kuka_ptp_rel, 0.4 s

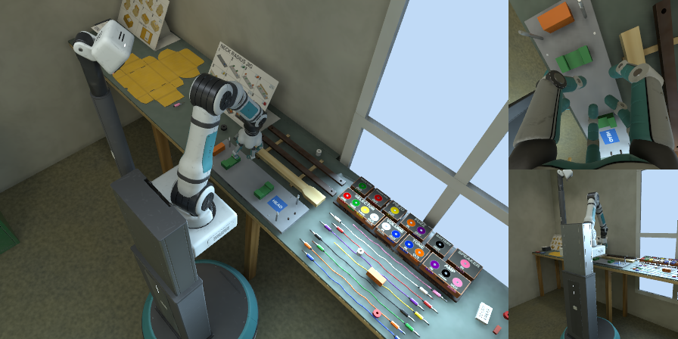R joints -16 16 127 19 34 77, 456 163 140, 1 19 -98, 25 -95 -18, 42, tips 0 -31 147, 48 -15 147, 16 23 147, -16 23 147, -48 -16 147. Torso joints 754. Base. Camera -333 -663 1446, 44 44 -78, 73 -68 3

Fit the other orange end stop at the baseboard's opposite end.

PTP_REL {A1 12.34, A2 0.49, A3 -0.87, A4 -2.69, A5 2.65, A6 -20.37}
GRIP(41.6)
